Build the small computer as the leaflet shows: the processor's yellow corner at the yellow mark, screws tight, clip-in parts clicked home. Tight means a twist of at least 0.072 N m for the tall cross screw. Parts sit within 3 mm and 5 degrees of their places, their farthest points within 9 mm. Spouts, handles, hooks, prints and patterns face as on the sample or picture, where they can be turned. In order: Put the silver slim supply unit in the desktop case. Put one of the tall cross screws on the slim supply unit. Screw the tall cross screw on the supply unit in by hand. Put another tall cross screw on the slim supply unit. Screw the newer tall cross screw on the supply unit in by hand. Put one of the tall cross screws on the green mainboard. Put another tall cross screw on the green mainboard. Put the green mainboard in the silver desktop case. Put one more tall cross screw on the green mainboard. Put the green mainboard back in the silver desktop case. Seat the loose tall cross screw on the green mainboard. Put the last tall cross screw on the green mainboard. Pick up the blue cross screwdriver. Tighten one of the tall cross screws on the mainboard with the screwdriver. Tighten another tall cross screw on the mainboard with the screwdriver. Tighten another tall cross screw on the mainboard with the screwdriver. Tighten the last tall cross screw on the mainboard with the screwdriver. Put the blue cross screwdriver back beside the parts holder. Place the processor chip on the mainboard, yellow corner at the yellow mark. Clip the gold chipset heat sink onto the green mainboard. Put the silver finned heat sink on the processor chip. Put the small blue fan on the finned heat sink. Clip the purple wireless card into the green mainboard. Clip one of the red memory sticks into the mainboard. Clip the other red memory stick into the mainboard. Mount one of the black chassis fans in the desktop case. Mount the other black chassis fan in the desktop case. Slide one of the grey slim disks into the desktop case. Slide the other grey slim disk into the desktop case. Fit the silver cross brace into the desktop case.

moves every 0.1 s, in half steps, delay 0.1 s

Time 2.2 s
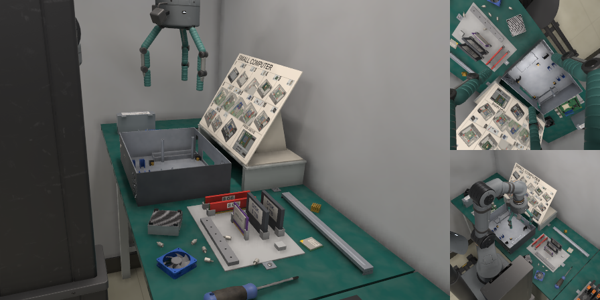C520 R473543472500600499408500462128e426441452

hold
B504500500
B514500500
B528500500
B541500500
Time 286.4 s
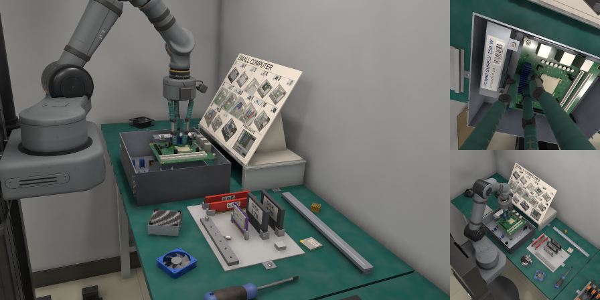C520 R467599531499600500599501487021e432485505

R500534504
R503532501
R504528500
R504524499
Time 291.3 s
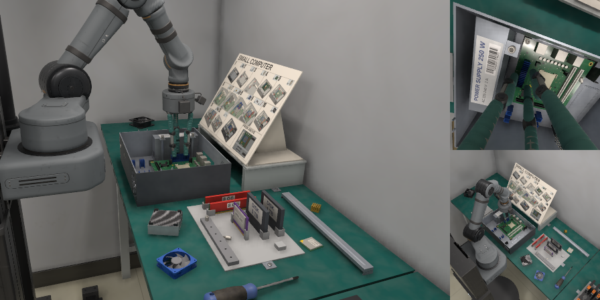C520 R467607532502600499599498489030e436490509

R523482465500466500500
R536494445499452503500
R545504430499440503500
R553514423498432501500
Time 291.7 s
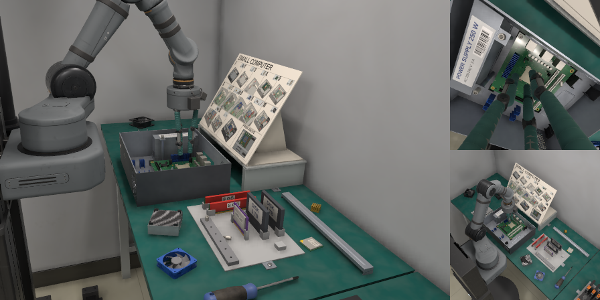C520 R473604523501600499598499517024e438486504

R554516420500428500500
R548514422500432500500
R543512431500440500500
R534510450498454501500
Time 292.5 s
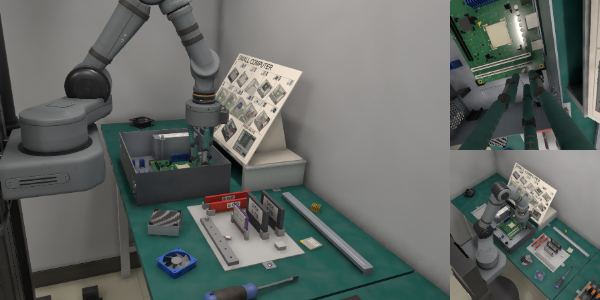C520 R488608501500600500564500577024e455487492

hold
R499508503497498499500
R499516503497496499500
R499518503
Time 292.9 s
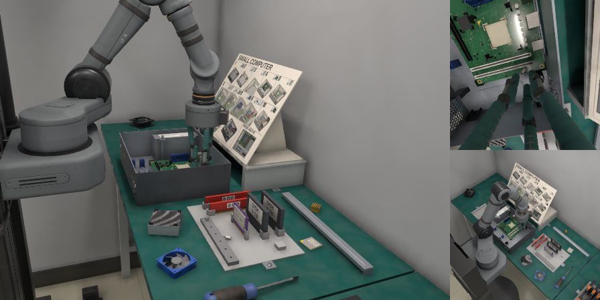C520 R487609501500600499564500577024e455487492

R500514500
R500508500
R500502500
hold
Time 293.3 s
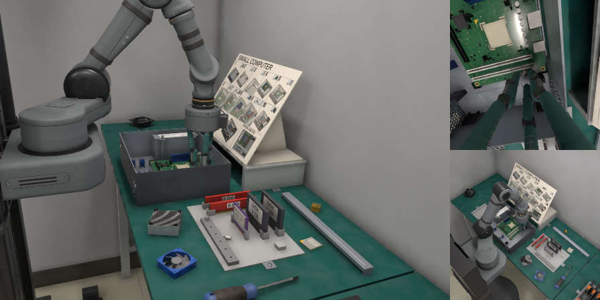C520 R487612501500600499563500578024e457489493

hold
R500502500
R500504500
R500506500
R502506499
R502508499
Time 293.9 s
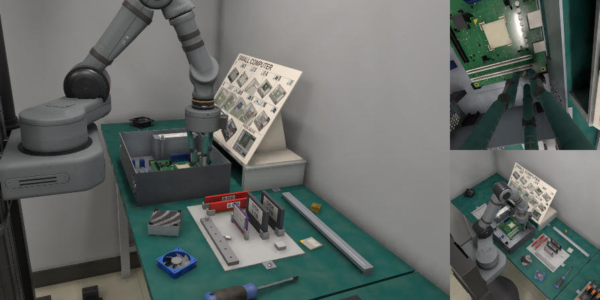C520 R487612501500600499563500578024e457489493

R500508500
R500506500
R500506500
hold
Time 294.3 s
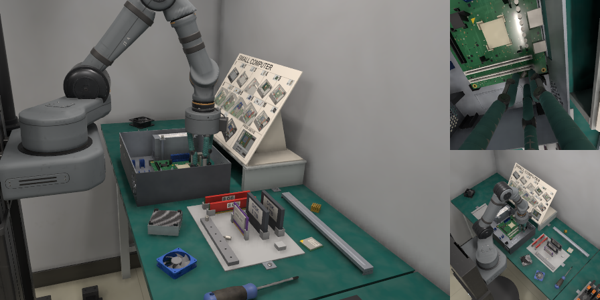C520 R487614501500600499563501578024e458490494

R500500500
hold
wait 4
R500500500500500500490
hold
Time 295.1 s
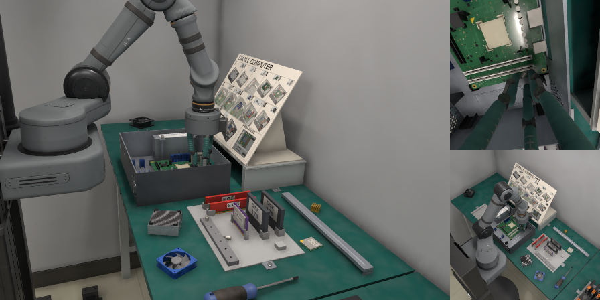C520 R487614501500600499563500578024e459490494

hold
R501500502
hold
hold
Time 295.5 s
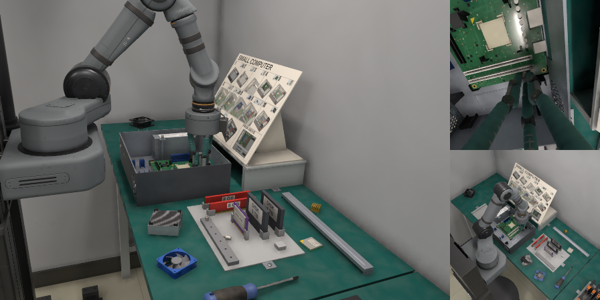C520 R488614501500600499563500578014e459490494

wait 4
R499500503
R497500503500500500496
hold
R498500505500498500496
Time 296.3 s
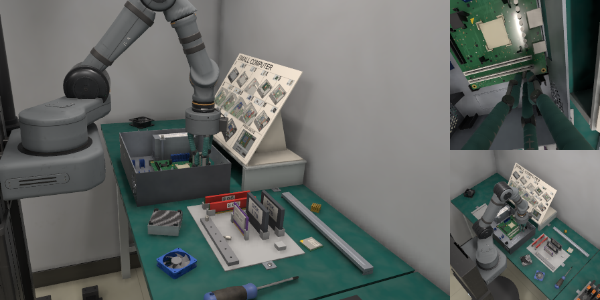C520 R488614501500600499563500578014e459490494

R498502505500498500505
hold
hold
hold
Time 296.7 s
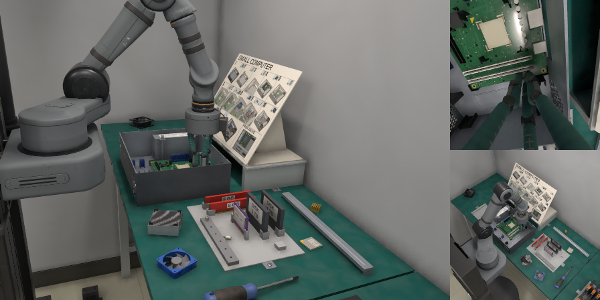C520 R488614501501600499562501578011e458490494

hold
R497494503
R498488501
R497484499
R499480498
R499486498
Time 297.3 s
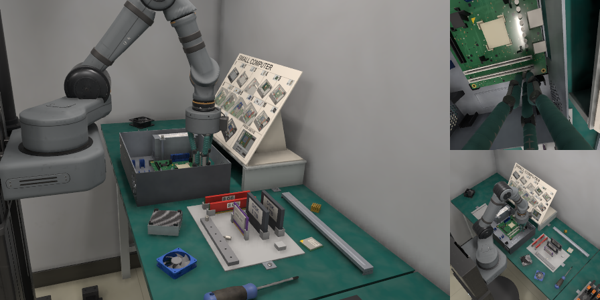C520 R488613501500600499562501578011e458489494

hold
hold
R499500498
R499504498
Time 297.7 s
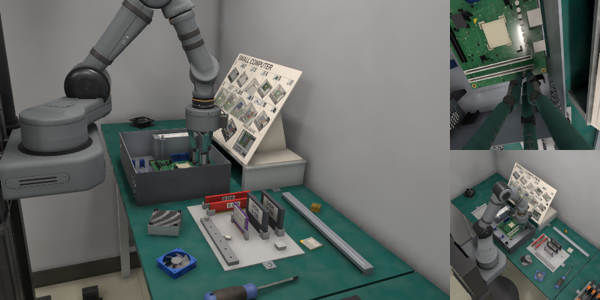C520 R488612501500600499562501578011e457489493

R500508500
R498512501
R498514501
R498516501
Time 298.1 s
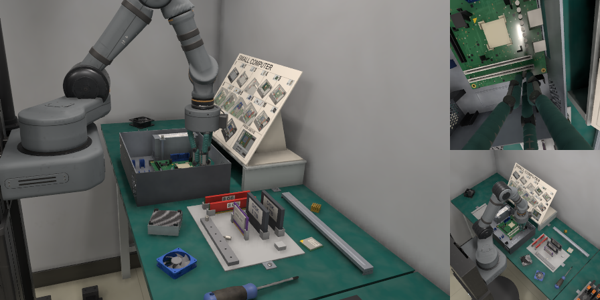C520 R488612501501600499562500579011e457489493

R498516501
hold
hold
hold
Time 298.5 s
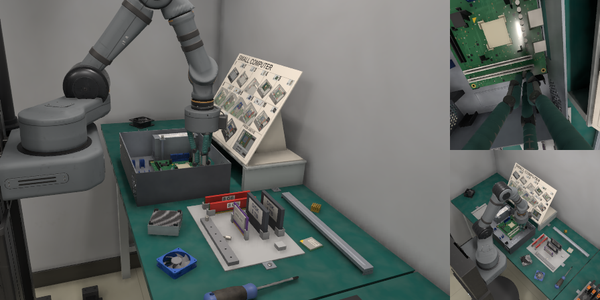C520 R488613501501600499562500579011e457489493

R498508501
R498506501
R500504500
R500502500501502502500
R500500500
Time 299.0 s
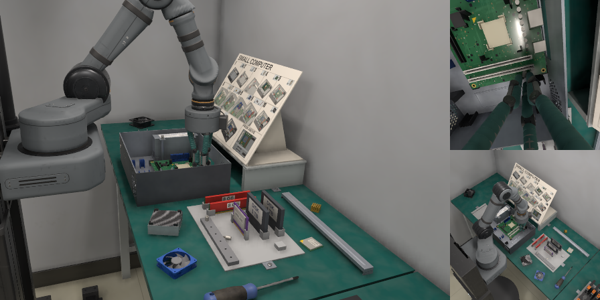C520 R488613501501600499562500579011e457489493

hold
hold
R500500500500502500510
R500500500500502500506
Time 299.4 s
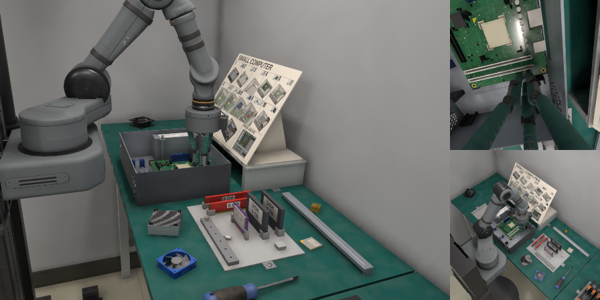C520 R488613501500600500562500578011e458489493

hold
hold
hold
hold
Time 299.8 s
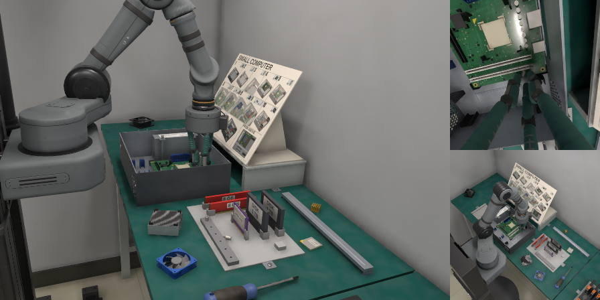C520 R488613501500600500563500578017e458489493

R498502501
R497504503
R499504503
R500504500
